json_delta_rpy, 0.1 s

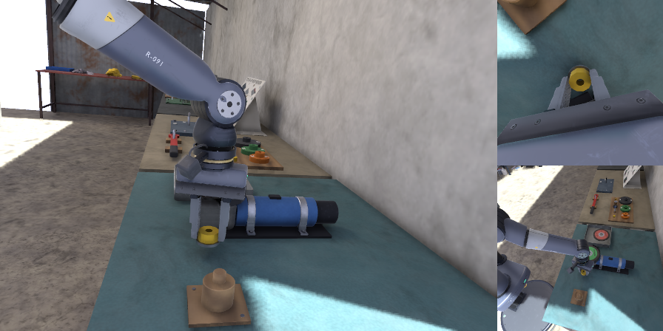R 526 249 43, 1 0 -100, -99 11 -1, 35. Camera 532 -298 320, 9 96 -27, 99 -6 10

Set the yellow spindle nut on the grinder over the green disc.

{"arm": {"position": {"x": -0.1, "y": 0.4, "z": 11.9}, "rotation": {"roll": 0.0, "pitch": 0.0, "yaw": 2.1}, "grip": 0.00}}
